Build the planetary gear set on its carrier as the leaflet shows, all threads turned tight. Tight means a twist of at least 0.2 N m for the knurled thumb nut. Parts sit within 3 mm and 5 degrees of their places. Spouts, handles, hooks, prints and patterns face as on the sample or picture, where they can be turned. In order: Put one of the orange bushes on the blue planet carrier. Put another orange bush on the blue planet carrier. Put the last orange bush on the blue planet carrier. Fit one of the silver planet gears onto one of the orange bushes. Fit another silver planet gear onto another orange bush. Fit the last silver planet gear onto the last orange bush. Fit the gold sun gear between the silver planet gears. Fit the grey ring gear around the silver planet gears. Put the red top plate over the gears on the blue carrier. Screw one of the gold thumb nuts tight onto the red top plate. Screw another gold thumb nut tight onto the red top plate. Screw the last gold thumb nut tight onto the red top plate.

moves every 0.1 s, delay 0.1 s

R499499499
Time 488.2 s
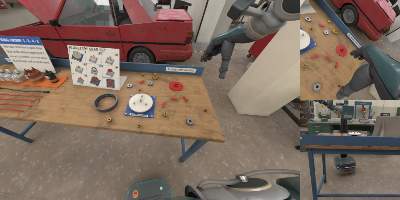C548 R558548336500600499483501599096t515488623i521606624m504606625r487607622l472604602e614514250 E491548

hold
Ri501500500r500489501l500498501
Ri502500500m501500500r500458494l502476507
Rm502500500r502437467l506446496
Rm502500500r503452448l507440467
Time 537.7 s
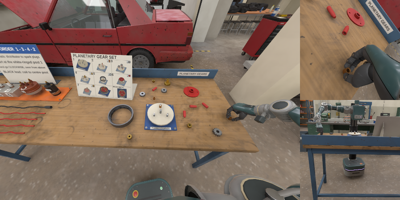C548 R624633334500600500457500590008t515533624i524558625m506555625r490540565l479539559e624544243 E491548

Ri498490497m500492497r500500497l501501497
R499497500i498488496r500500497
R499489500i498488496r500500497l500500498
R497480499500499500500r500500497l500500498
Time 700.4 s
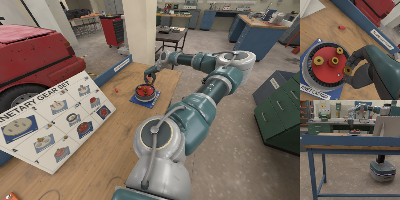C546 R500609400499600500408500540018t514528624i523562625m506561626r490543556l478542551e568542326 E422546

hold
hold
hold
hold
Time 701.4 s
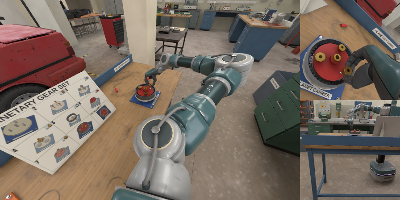C546 R500612400500600500408500540018t514528624i523562625m506561626r490543556l478542551e568543327 E422546

R497507498501500500500
R498508499
R499506499500502500500
R499503499500513500500
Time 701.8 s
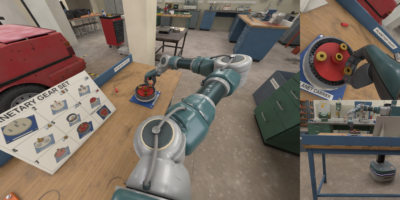C546 R500615400500600500408500540018t514528625i523562625m506560626r490543556l478542551e568544327 E422546

R499501499500523500500
R499501499500525500500
R499501499500522500500
R499501499500519499500
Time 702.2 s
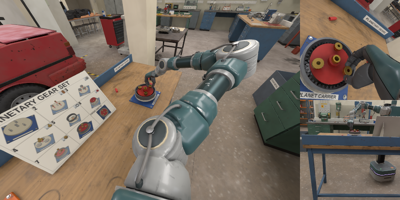C546 R500615400500600500424499565018t512528624i523562625m506560626r490543556l478542551e567534326 E422546

R499501500500518499500e477467507
R499500500500518500500e473470508
R498500499500518501500e470471508
R498501498500517500500t504517495i499493498m500493497e478482506
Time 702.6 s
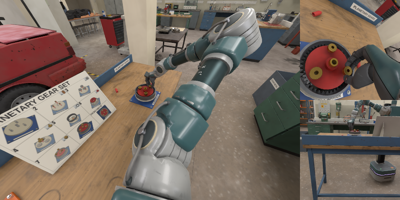C546 R500616400500600500444500583018t512528624i523561625m506560626r490543556l478542551e557519328 E422546

R498501498500516500500
R498501499500516501500
R499501499500517501500
R498501499500517500500
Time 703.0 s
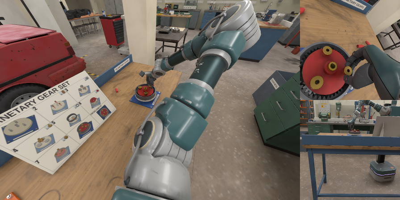C546 R500616400500600500465500594018t513528624i523561625m506560626r490543556l478542551e554515329 E422546

R498501499500516500500
R498501499499520500500e497507507
R498501498499526500500
R498501498500521500500
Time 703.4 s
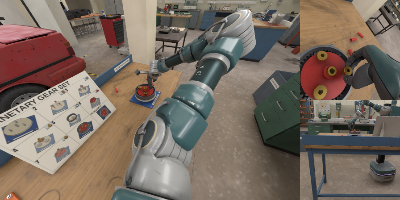C546 R500616400500600500492500600018t513528624i523561625m506560626r490543556l478542551e556519330 E422546

R498501499500510500500
Rt506517495
hold
Rt505515495i499494498m500494497
